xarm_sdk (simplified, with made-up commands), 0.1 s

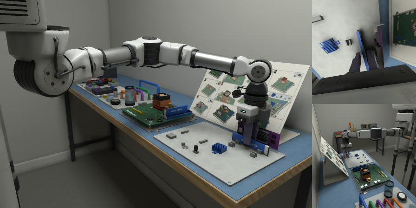R 784 -226 32, 0 0 -100, 100 0 0, 20. Base. Camera 147 -606 353, 55 79 -29, 82 -57 1
arm.set_servo_cartesian([783.6, -226.0, 31.7, 179.9, 0.2, 90.0])
arm.set_gripper_position(155)
base.move(0.0, 0.0, 0.0)

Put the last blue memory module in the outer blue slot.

arm.set_servo_cartesian([783.5, -226.1, 31.6, 179.9, 0.2, 90.0])
arm.set_gripper_position(0)
base.move(0.0, -0.1, 0.0)
